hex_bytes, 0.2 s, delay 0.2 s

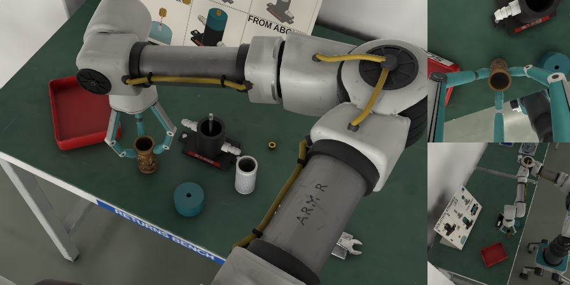R -132 770 517, 0 100 0, 20 0 -98, 32, tips 0 -21 199, 20 12 199, -19 12 199. Base. Camera 845, 0 83 56, 100 0 0

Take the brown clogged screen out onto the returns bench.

800800800800800800D018007478338E888684E71F88784B800800800
